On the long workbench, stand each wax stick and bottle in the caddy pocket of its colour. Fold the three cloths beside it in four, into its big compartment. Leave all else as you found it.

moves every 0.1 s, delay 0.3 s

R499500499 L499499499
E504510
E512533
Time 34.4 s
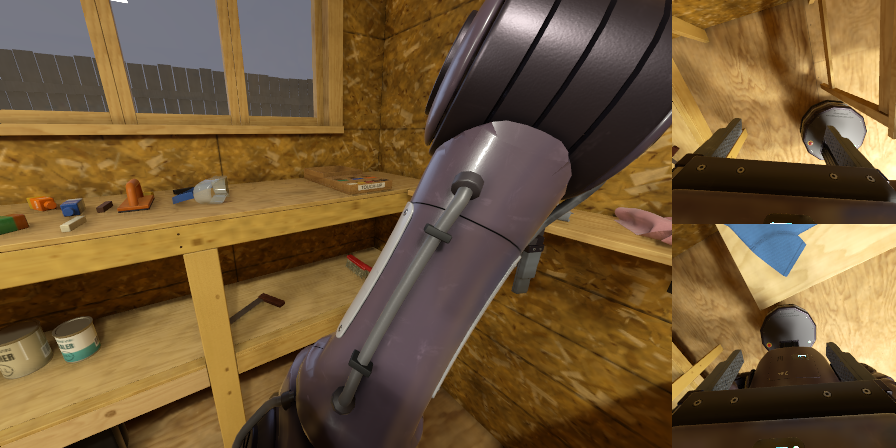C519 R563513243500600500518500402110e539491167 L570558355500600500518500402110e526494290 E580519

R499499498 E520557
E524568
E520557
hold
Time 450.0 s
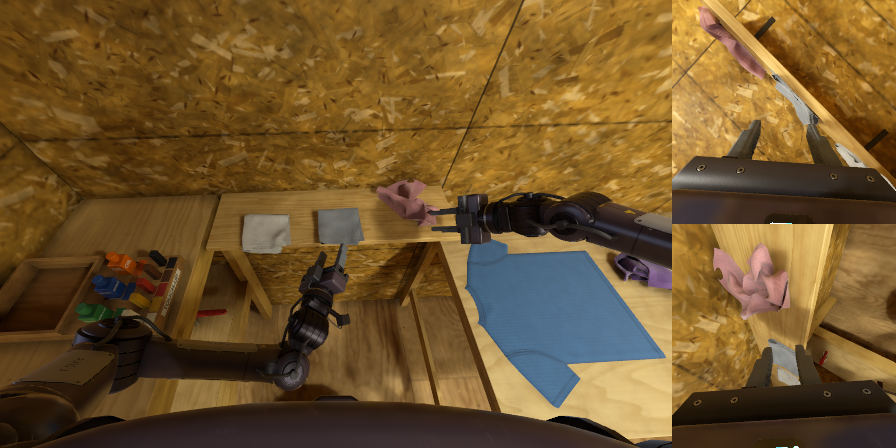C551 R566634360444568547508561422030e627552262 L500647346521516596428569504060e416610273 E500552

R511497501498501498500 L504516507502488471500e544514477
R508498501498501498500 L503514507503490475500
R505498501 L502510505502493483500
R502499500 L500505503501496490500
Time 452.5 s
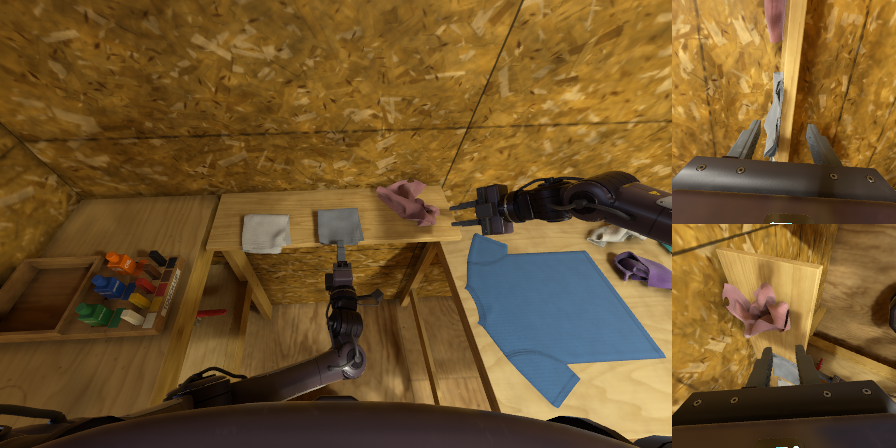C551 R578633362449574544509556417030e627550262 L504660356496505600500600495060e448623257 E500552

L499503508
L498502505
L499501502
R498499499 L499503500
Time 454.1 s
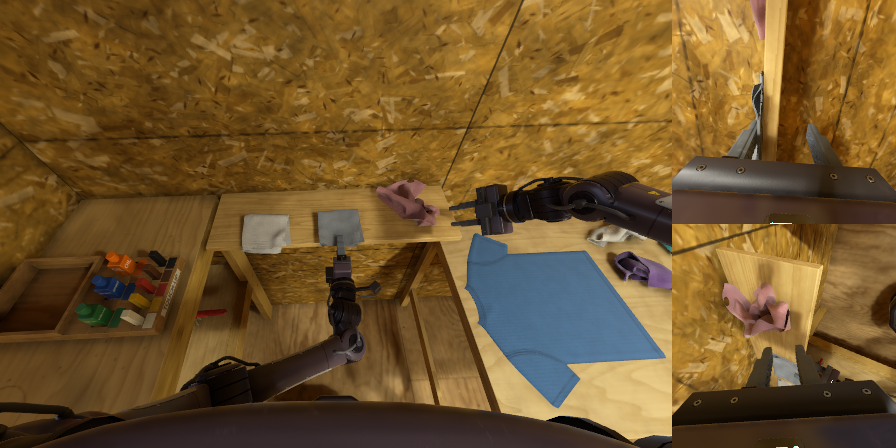C551 R577633362449574544509556417030e627550262 L503665363496505600500600495060e455621260 E500552

L499499494
L499496495
L499492496
L499487497502500500500
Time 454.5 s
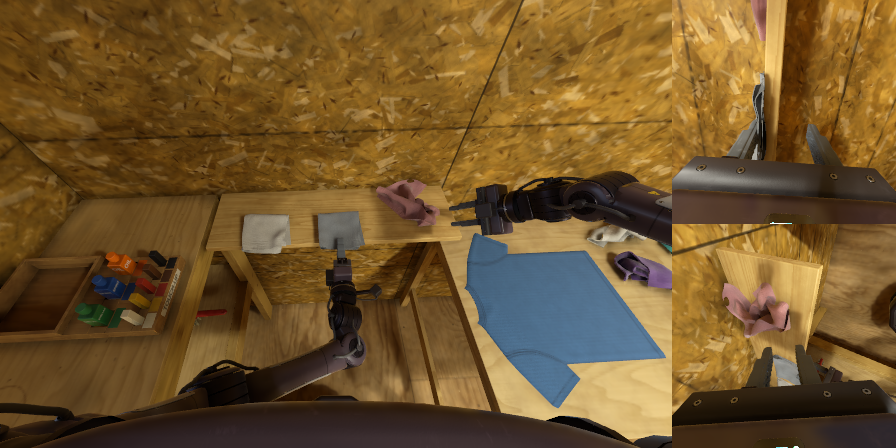C551 R577633362449574544509556417030e627550262 L504665361496505600500600495060e454622259 E500552

L500483497504500500500
L499484498504500500500
L499487499503500500500
L499492500
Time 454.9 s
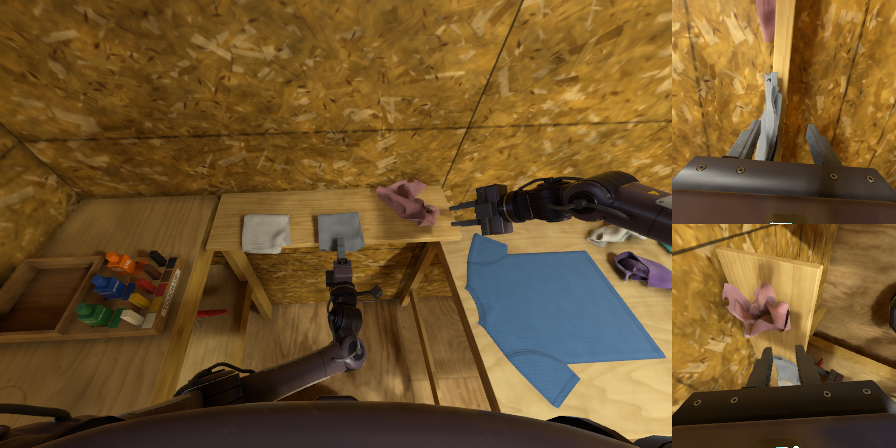C551 R577633362449574544509556417030e627550262 L504662359496504600499600496060e452622258 E500552

hold
hold
hold
L499500498500500500476
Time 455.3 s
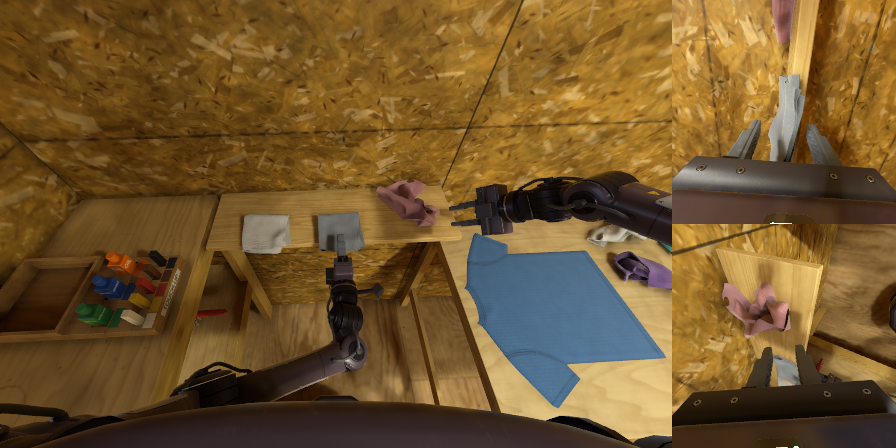C551 R577633362449574544509556417030e627550262 L504657359496500600499600500060e450622258 E500552

hold
L499497498
L499494497
L499493497
L499493497
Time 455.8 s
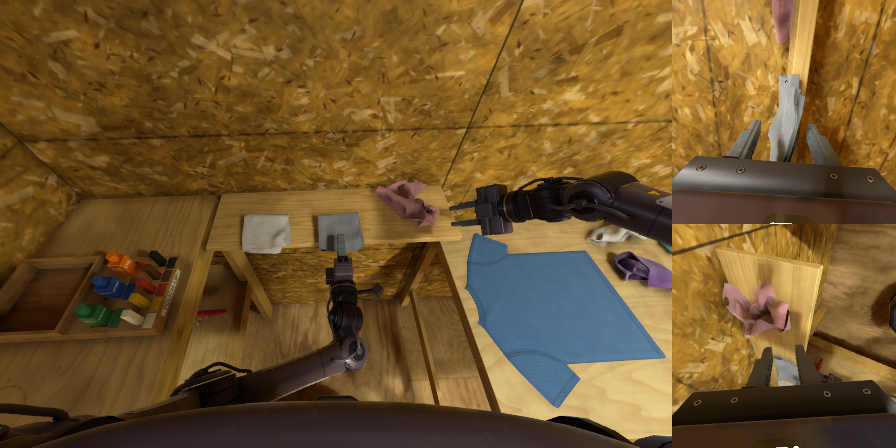C551 R577633362449574544509556417030e627550262 L504657359496500600499600500060e450622258 E500552

L498493497
L499494498
L499496501
L499498503
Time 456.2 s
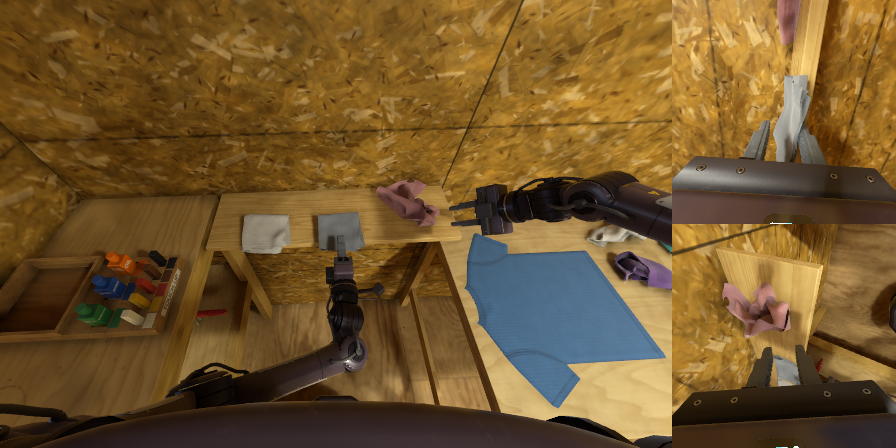C551 R577633362449574544509556417030e627550262 L504655358496500600499600500036e449623258 E500552

hold
L499499501
L499499500500500500464
hold
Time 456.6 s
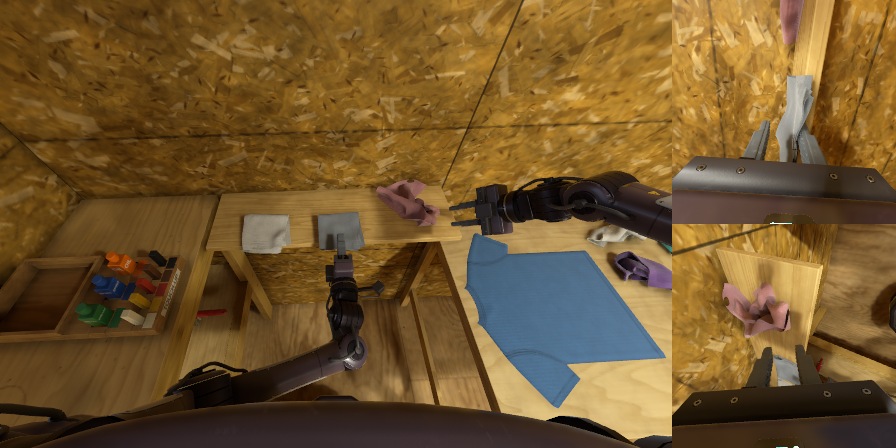C551 R577633362449574544509556417030e627550262 L504654359496500600499600500036e448623258 E500552

hold
hold
hold
hold
hold
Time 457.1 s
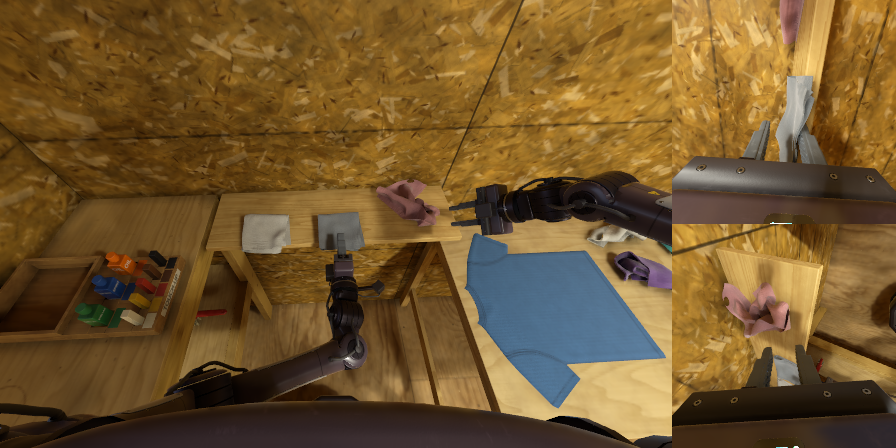C551 R577633362449574544509556417030e627550262 L504654360496501600499600499035e448622258 E500552

hold
hold
hold
L498497499500501500500
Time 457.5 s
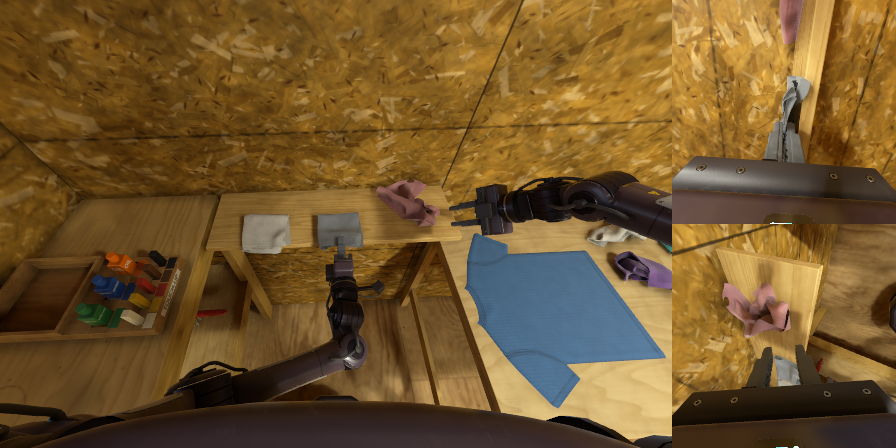C551 R577633362449574544509556417030e627550262 L504654360496501600499600499003e448622258 E500552

L498495500498502500500e490499505
L497493501496504500500e482498506
L497491501494506501500e476498505
L496488500492508501500e468496505
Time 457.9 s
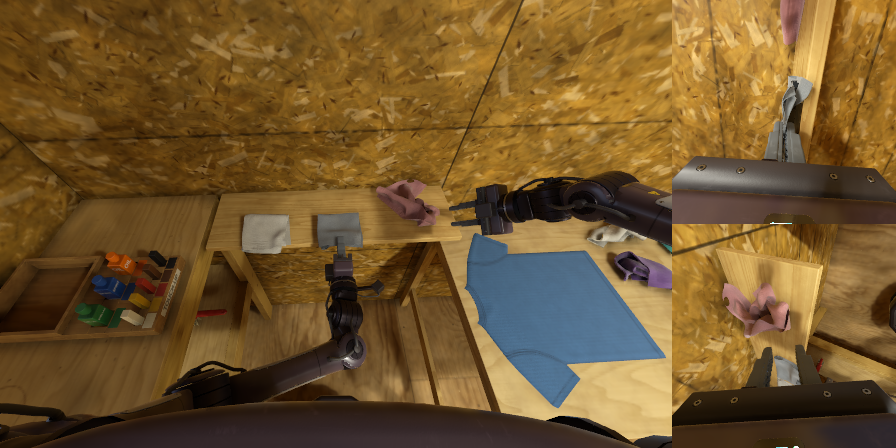C551 R577633362449574544509556417030e627550262 L504653360497501600499600499003e447622258 E500552

L496484500490510501500e463494506
L496481501489511502500e460490508
L495480502488512502500
L495480501487513502500
